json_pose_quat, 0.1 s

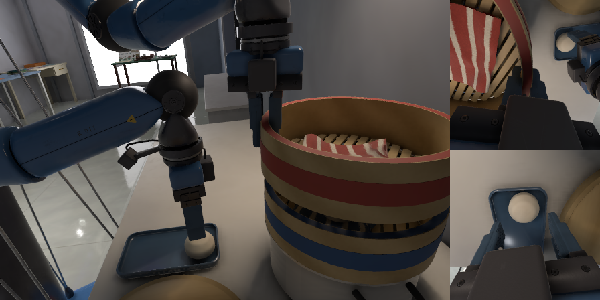R 432 -138 84, 0 0 -100, 21 -98 0, 68. L 564 -157 239, -1 0 -100, -97 24 1, 14. Base. Camera 512 -518 390, -3 91 -42, 100 -1 -9
{"right": {"position": [0.432, -0.138, 0.084], "rotation": [0.002, 0.994, 0.106, 0.001], "gripper": 0.068}, "left": {"position": [0.564, -0.157, 0.239], "rotation": [0.002, 0.615, -0.788, -0.002], "gripper": 0.014}, "base": [0.000, 0.000, 0.000]}

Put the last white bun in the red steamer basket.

{"right": {"position": [0.432, -0.138, 0.079]}, "left": {"position": [0.566, -0.156, 0.236], "rotation": [-0.002, 0.615, -0.788, 0.006], "gripper": 0.000}}
